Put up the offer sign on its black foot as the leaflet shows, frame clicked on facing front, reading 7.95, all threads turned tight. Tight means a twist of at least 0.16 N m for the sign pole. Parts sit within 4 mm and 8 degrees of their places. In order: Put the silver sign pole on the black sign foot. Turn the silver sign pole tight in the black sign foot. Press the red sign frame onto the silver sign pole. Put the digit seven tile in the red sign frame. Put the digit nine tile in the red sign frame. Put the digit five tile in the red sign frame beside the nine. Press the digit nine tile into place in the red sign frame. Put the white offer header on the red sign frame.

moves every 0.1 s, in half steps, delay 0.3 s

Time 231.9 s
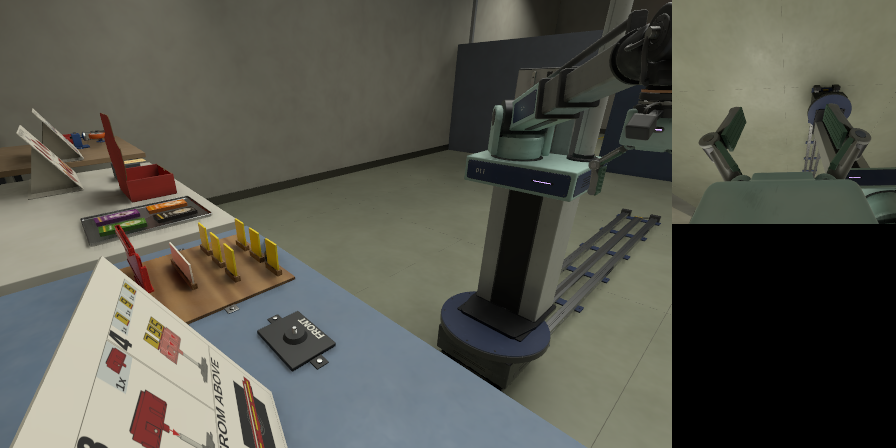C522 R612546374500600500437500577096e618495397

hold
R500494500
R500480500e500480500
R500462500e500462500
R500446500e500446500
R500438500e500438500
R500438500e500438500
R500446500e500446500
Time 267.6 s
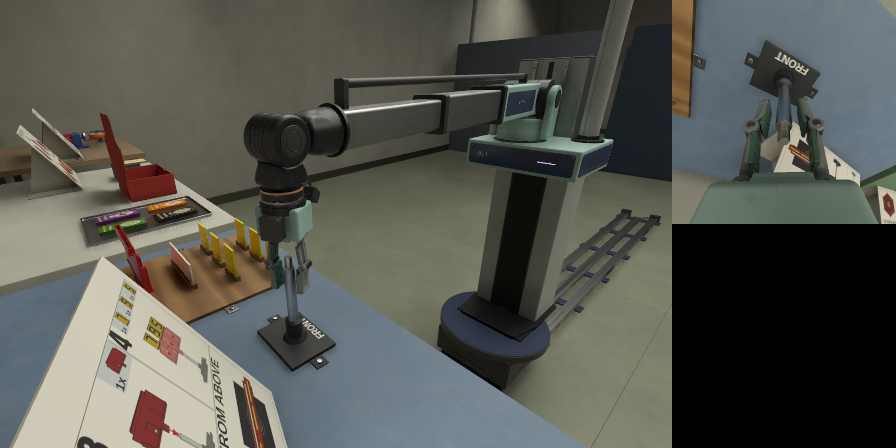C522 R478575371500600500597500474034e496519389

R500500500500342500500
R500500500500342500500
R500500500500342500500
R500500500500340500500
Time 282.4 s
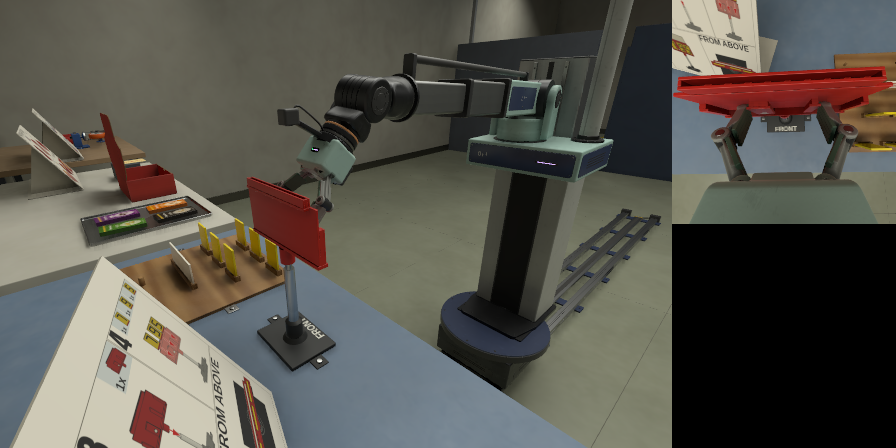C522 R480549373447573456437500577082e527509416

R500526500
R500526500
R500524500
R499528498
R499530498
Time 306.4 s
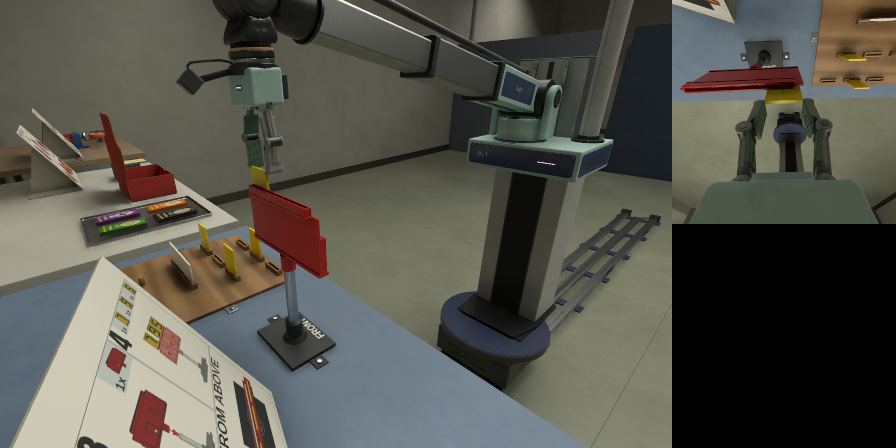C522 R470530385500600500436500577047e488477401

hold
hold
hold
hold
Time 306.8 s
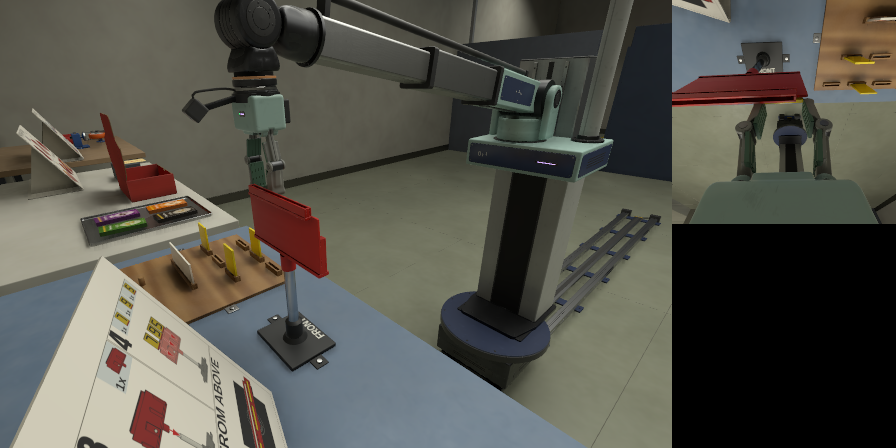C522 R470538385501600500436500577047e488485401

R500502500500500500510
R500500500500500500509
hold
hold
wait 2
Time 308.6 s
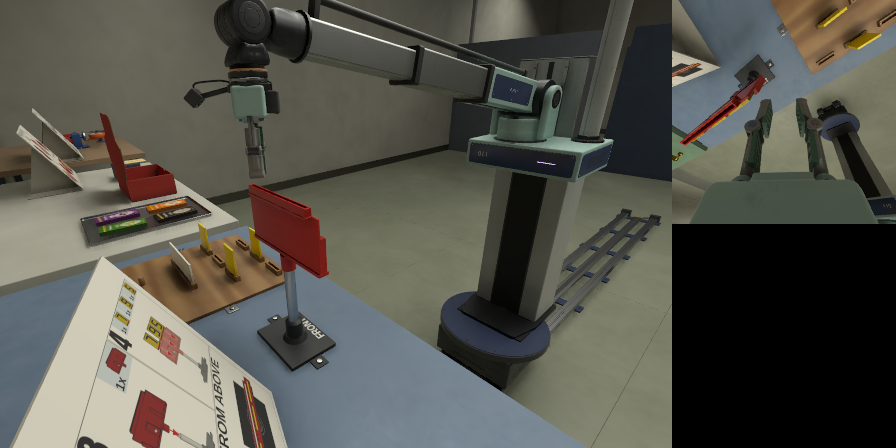C522 R462536403500600492496508600030e483483420

R367590567483564508500
R368592565485564510500
R369594563486562511500
R373602556489558509500
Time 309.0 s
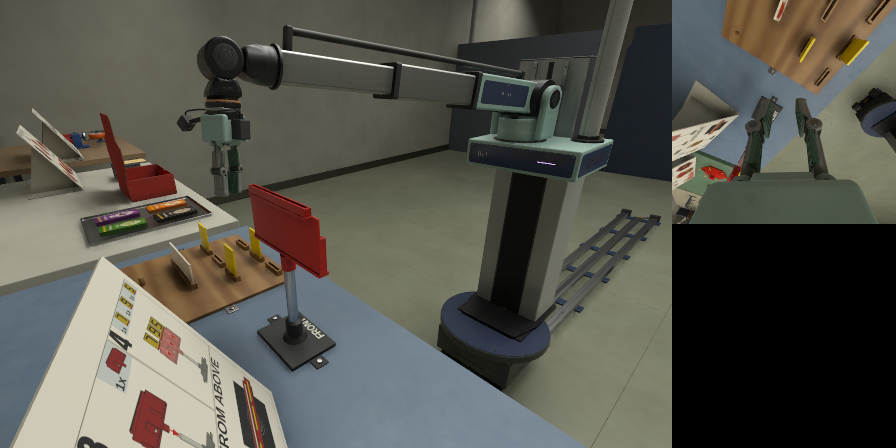C522 R442549414495599485536516592030e469494434

R383614545491550508500
R400626529494540507500
R423624515497528503500
R448606501
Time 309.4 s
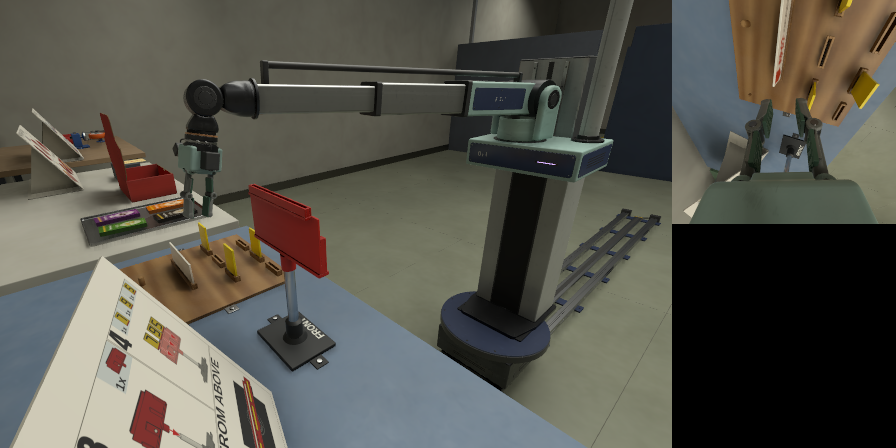C522 R421565424484597481564525573030e454509445

R470576495499508502500
R487544496
hold
hold
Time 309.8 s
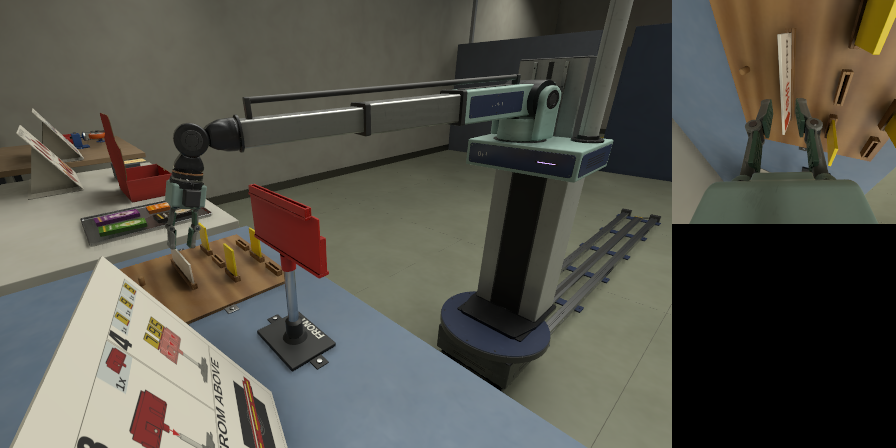C522 R409584427479596482574527561030e444527448

R500500500
hold
R500500500500500500470
hold
hold
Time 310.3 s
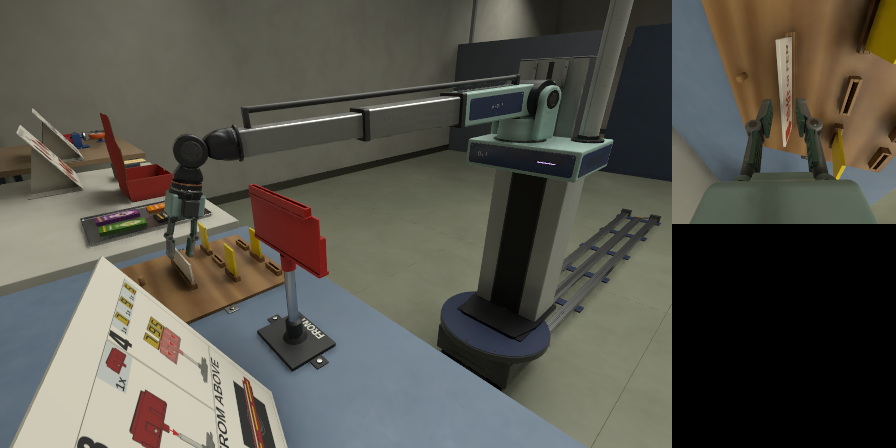C522 R408588426478596482575528560030e442532447

hold
hold
hold
R499498498
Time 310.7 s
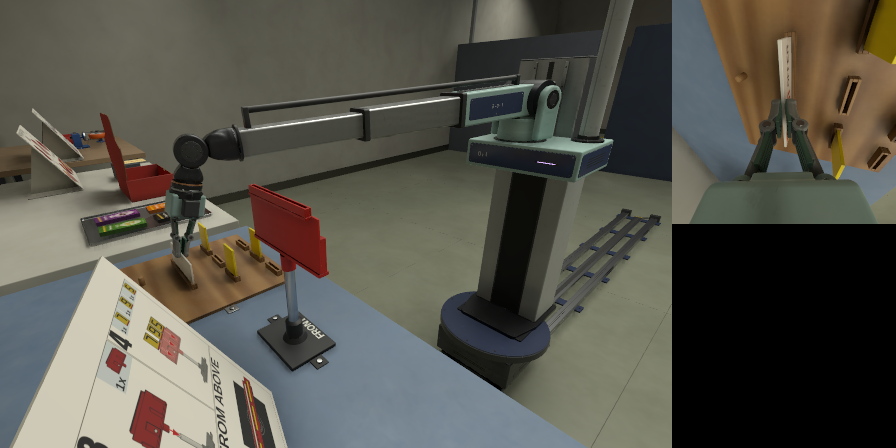C522 R408588426479596482575528561004e442532447

R500486500
R503470503
R510440509
R517414511500500500500
R527386508501500498500
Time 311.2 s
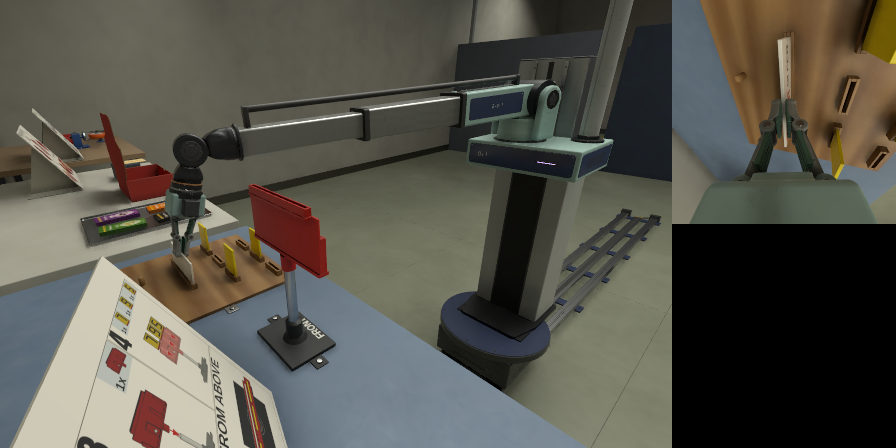C522 R408587427479596483575527561004e442532447

R537366501504500495500
R544348492506500493500
R548342485506500493500
R551338482507500492500
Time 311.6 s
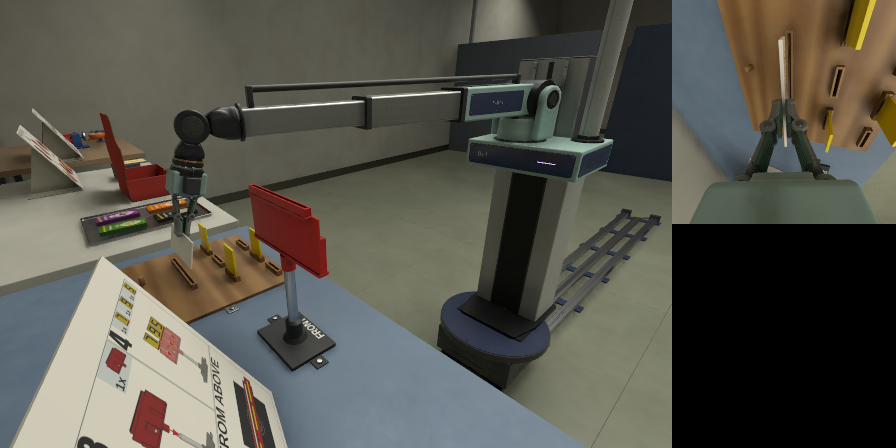C522 R411573428479596483575527561003e445521449

R552338480507500492500
R556340473507500490500
R563346464509500490500
R577362446509498490500
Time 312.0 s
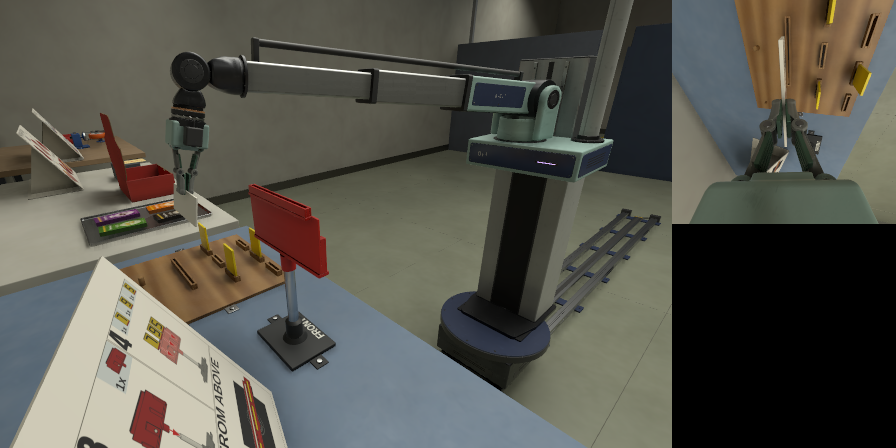C522 R418551426482597486576523561003e450498446

R591384425509498490500
R603416405507500490500
R610446389507500490500
R613472379507500492500
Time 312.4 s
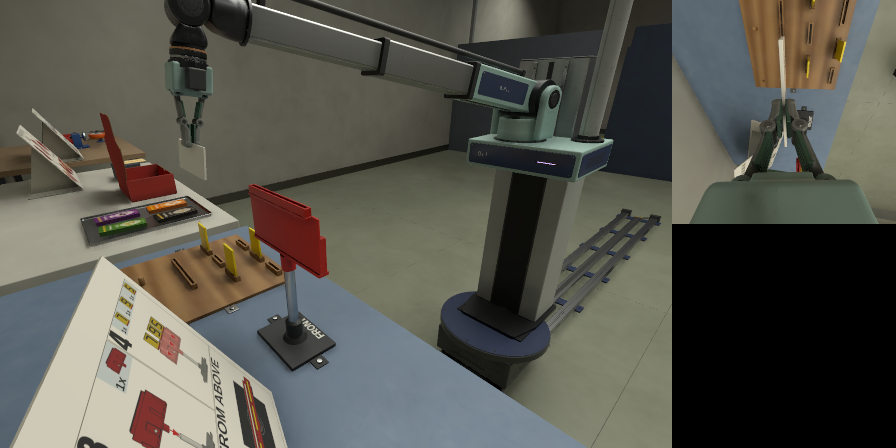C522 R430523419488599491576515563003e456474438

R615490373507498492500
R615498371507498492500
R615504373507498492500
R610510380506498493500
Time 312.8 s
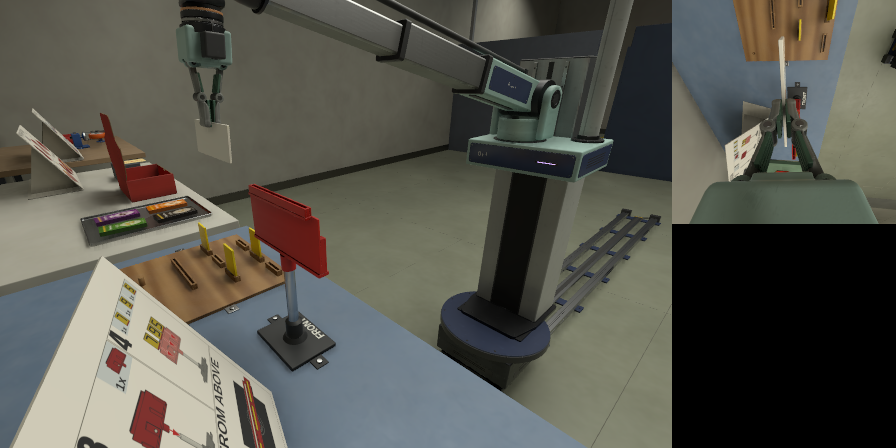C522 R447514401493600495577508563003e469463421

R603518391504500493500
R586526413504500495500
R569530435
R543524461
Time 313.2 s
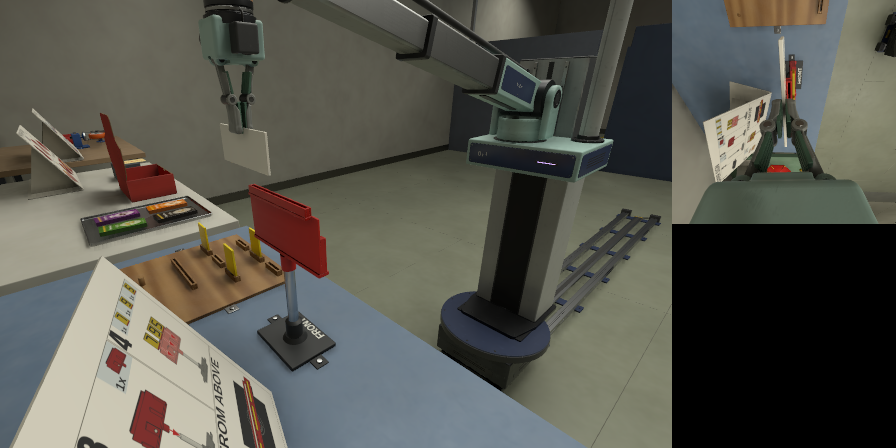C522 R466514381497600499576503564003e483463400

hold
R508506494
hold
hold
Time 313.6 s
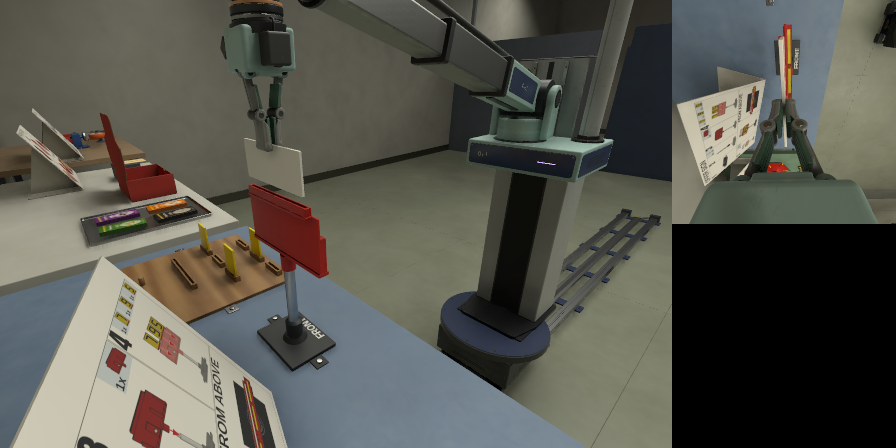C522 R476519370499600500577501564003e493467388

R500500500
R500504500
R500512500498500501500
R500518500
R500522500
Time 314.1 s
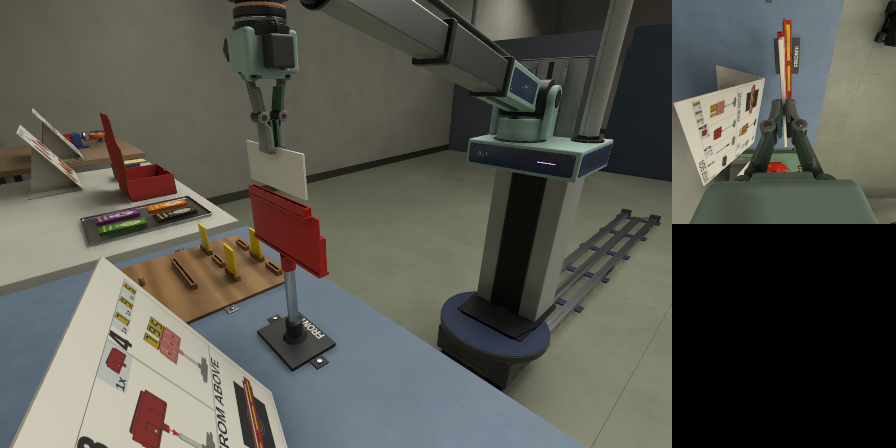C522 R477519370499600500577501564003e494468387

R500522500
R500522500
R500518500
hold
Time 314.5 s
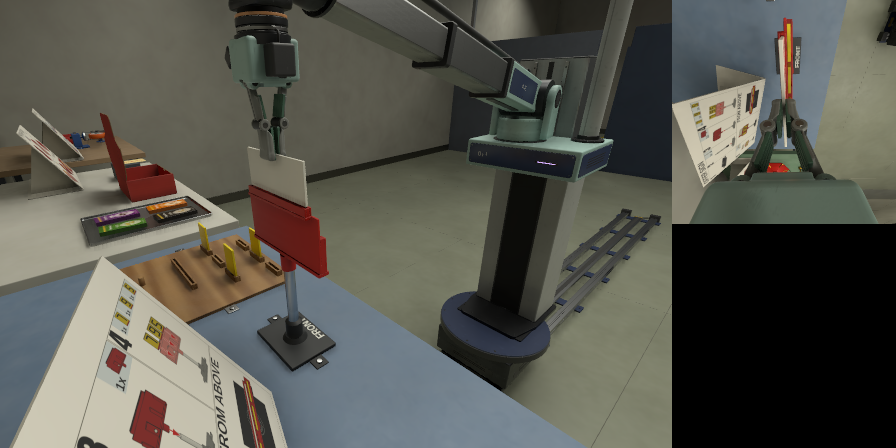C522 R477522370499600499577502564003e495470388

hold
hold
R500500500500500500524
hold
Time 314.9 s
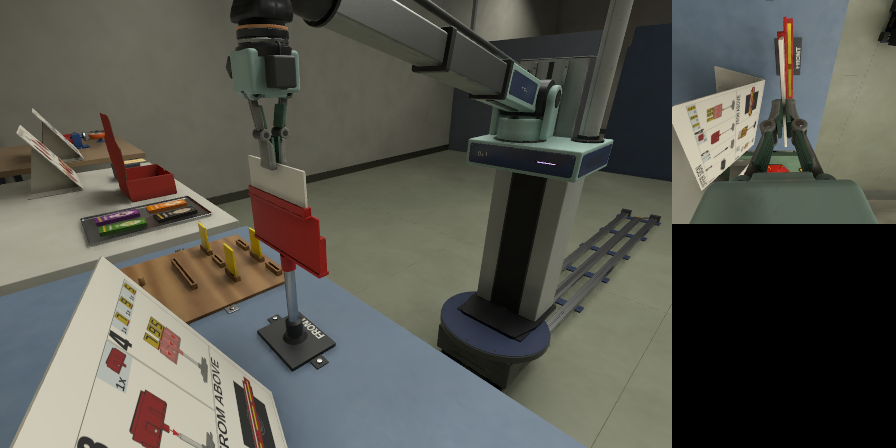C522 R477525370499600499577502564003e495473388

hold
hold
R500494500
R499470502
R500442508499496502506
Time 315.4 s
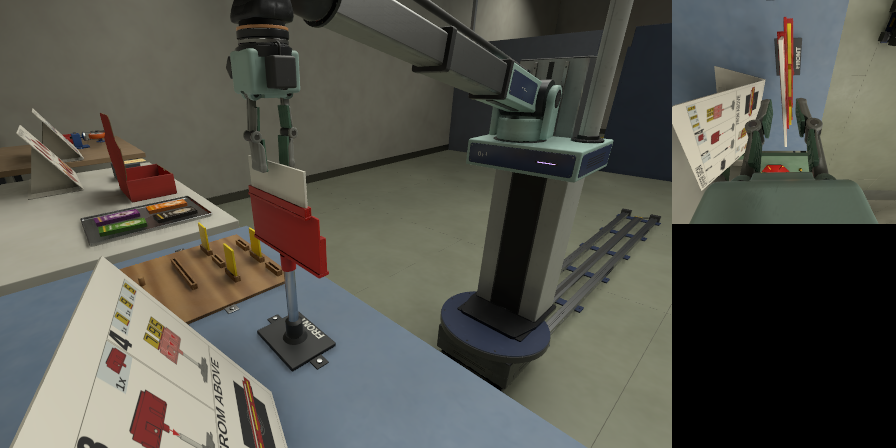C522 R477525370499600499577502564030e495473388

R501432538503476505500
R502442571508454509512
R503464603511434512500
R502480620510424515507
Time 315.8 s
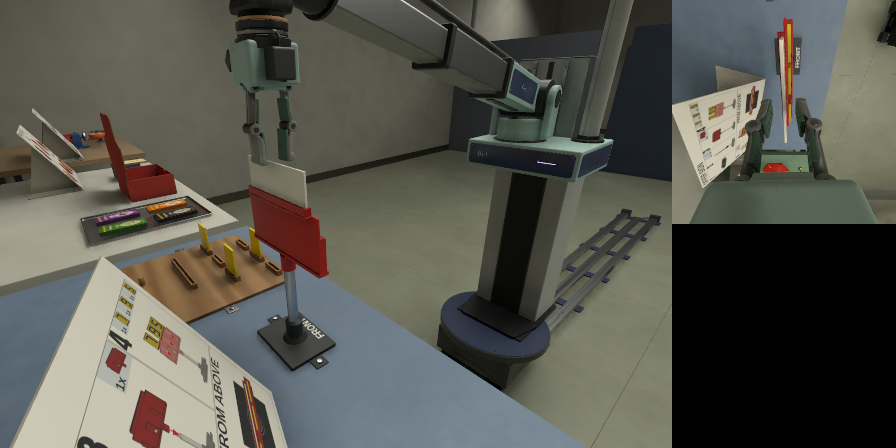C522 R477521370499600499576502565030e495469388

R505492624509420517500
R504496626508420517506
R502496626505420518500
R503496624503420518504
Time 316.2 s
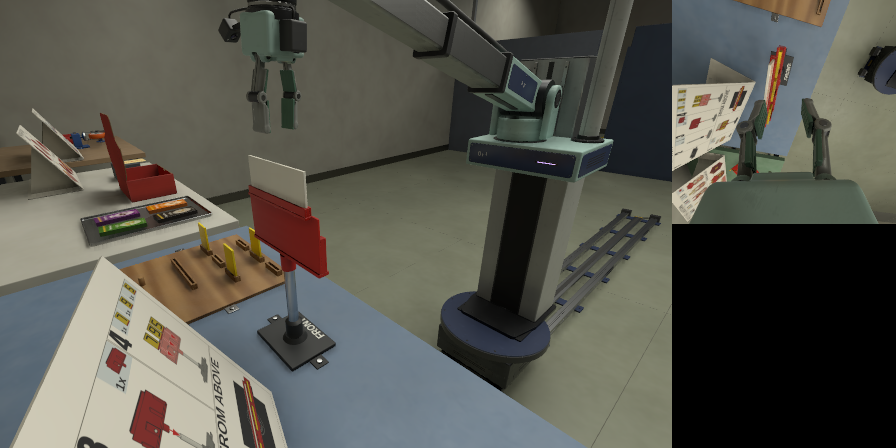C522 R477513384492600502553503585049e499463400

R504496614501426517500
R503498597502436515500
R502498563501458511500
R501500532500478506500
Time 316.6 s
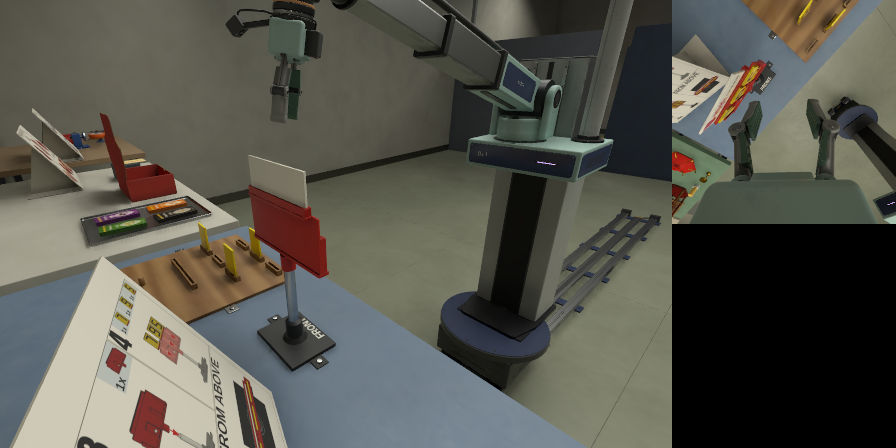C522 R478512404482598499510503599060e506463421

hold
R499500502
hold
hold
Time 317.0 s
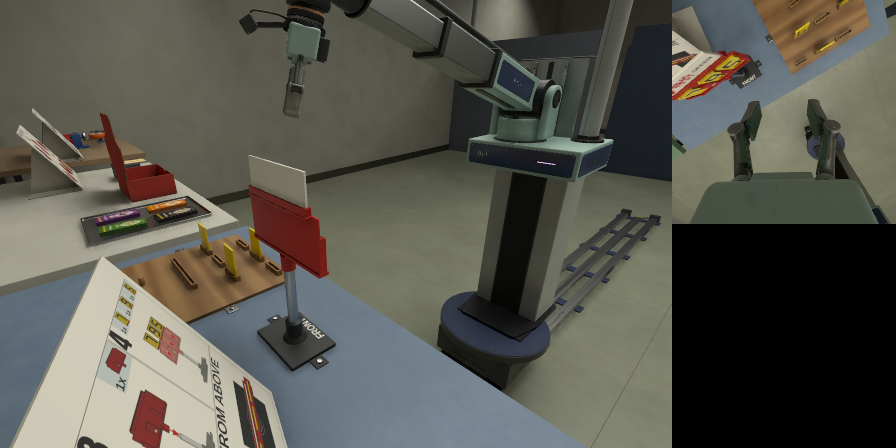C522 R479512417477597493481502598059e511464436

hold
hold
hold
hold
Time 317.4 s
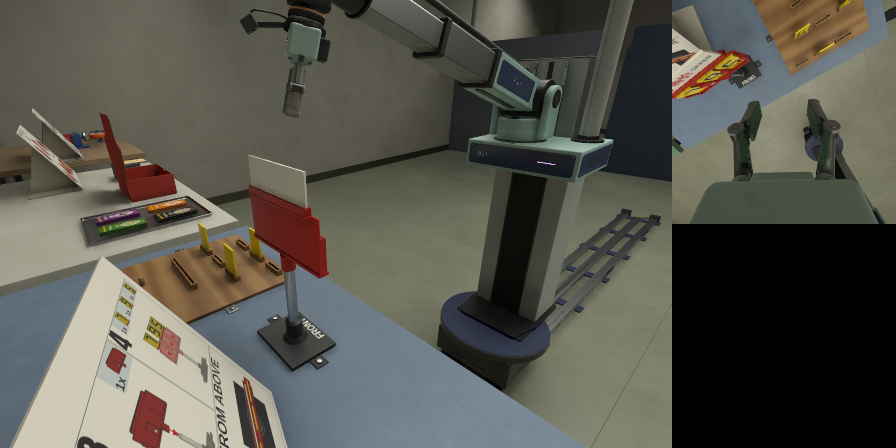C522 R478512417476597493480502598059e511464436

hold
hold
hold
hold
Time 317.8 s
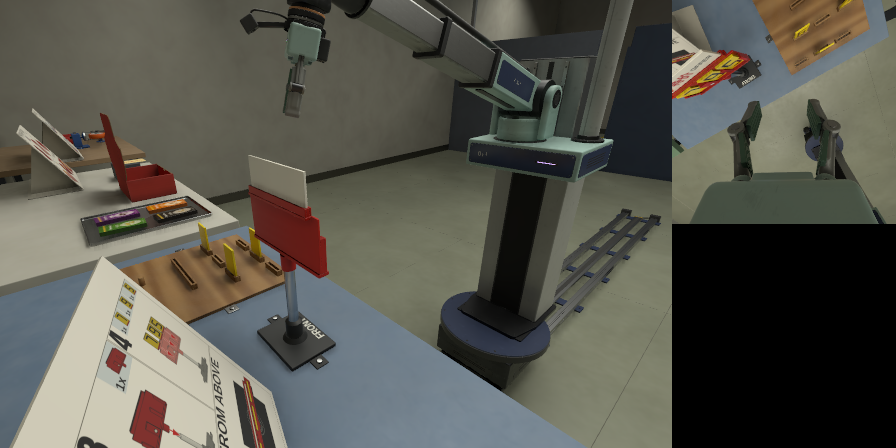C522 R478512417476597493480502598059e511464436

hold
hold
hold
hold
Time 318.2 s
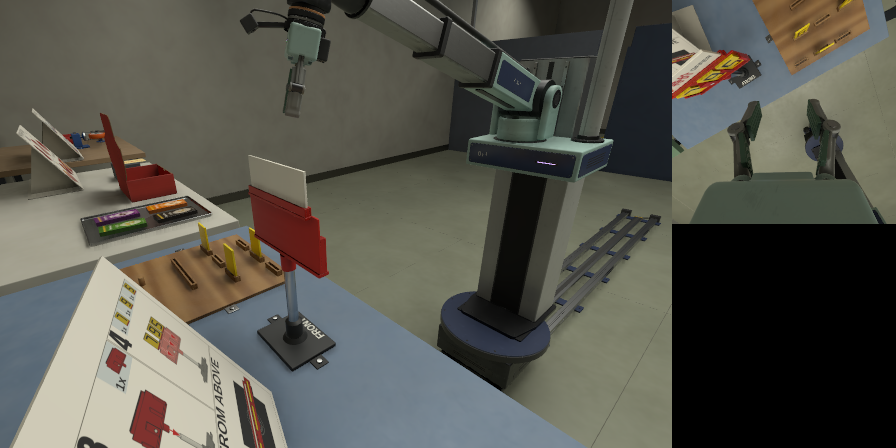C522 R478512417476597493480502598059e511464436

done
